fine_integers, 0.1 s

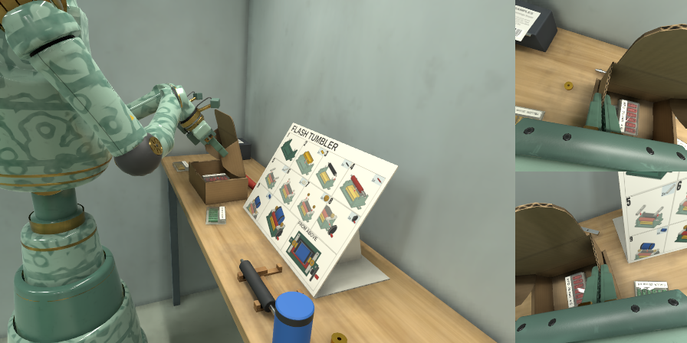R 457 8 164, 67 -4 -74, -8 -100 -2, 2. L 457 195 155, 66 3 -75, 6 -100 1, 3. Base. Camera 167 -911 442, 38 86 -33, 92 -39 5
45660,766,16444,29172,-1240,11284,217,45681,19479,15537,-29314,-929,-11062,253,0,0,0

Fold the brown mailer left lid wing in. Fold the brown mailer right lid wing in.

44359,1062,15123,28259,-1468,13570,335,44352,19317,14058,-28510,-1216,-13341,353,12,-5,-1
